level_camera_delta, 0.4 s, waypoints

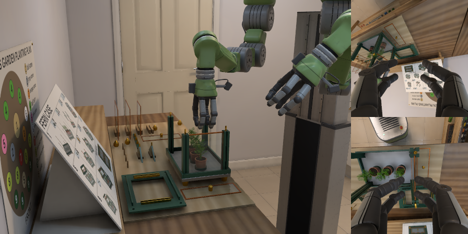R 92 331 1095, -1 100 -3, 22 -2 -98, 20, tips 18 -18 147, 18 19 147, -18 18 147, -18 -19 147. L 265 215 888, -63 76 12, -19 0 -98, 52, tips 18 34 147, 18 -33 146, -18 -33 146, -18 34 146. Base. Camera 550, 0 27 96, 100 1 0

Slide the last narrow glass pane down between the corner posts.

R434474629512534503499t500500500i500500500m500500500r500500500 L499500501500500500501t500499499i500500500m500500500r500500500 B500500500
